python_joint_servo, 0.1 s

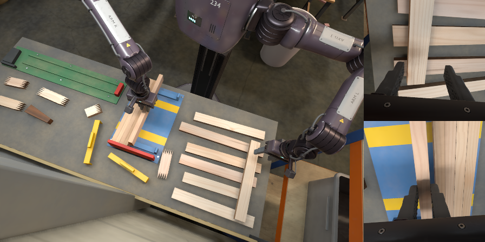R joints 104 19 -119 102 -62 9 -25, 444 -51 129, 0 2 -100, 28 -96 -2, 18. L joints 80 103 -95 106 -70 12 -71, 322 478 129, 7 -24 -97, 27 -93 25, 60. Torso joints 794. Base. Camera 699 261 933, -35 -17 -92, -57 82 6
right.servo_j([1.822, 0.324, -2.083, 1.772, -1.081, 0.153, -0.430])
right.gripper.move(0.018)
left.servo_j([1.390, 1.803, -1.653, 1.851, -1.225, 0.207, -1.234])
left.gripper.move(0.060)
torso.move(0.794)
base.move(0.000, 0.000, 0.000)

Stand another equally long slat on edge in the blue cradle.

right.servo_j([1.825, 0.323, -2.087, 1.775, -1.092, 0.150, -0.424])
right.gripper.move(0.000)
left.servo_j([1.379, 1.803, -1.645, 1.830, -1.231, 0.192, -1.257])
